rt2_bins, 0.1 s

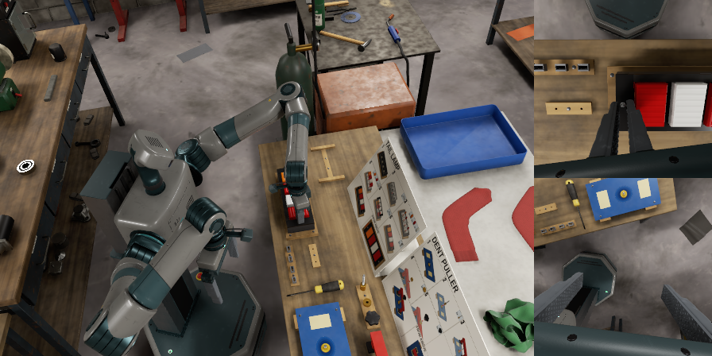R 417 -299 446, 0 0 -100, 0 -100 0, 128. L 488 174 89, 0 0 -100, -51 86 0, 13. Base. Camera 805 -856 1541, -25 62 -75, 96 26 -11

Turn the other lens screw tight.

0 128 128 128 128 128 128 0 128 128 128 128 128 171 230 128 128 128
